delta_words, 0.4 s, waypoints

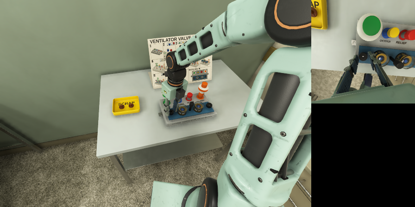R 79 533 425, 0 100 0, 83 0 56, 37. Base. Camera 611, 0 75 66, 100 0 0

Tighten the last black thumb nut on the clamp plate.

R right 0 ccw 54 B500500500
